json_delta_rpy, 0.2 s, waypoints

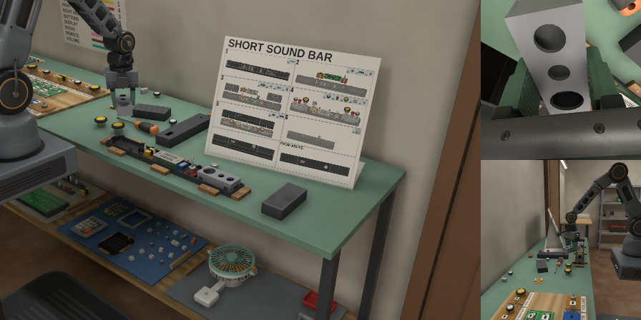R 438 1 128, 0 0 -100, 79 -62 0, 45. Base. Camera -519 -1153 695, 72 52 -46, 60 -80 4

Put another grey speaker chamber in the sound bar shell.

{"arm": {"position": {"x": -7.7, "y": -23.6, "z": -10.4}, "rotation": {"roll": -0.3, "pitch": 0.1, "yaw": 15.4}, "grip": 0.38}}
